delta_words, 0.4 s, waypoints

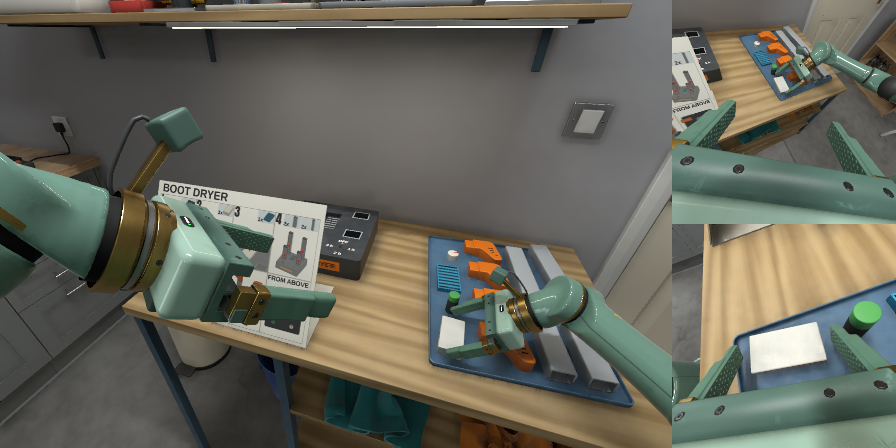R 250 528 428, -70 66 27, 37 1 93, 106. L -49 200 236, 67 57 47, 59 -3 -81, 110. Base. Head -2 32. Camera 565, 0 53 85, 100 0 0

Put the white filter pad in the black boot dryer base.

R left 1 down 3 away 1 tipaway 0 close 40 L right 0
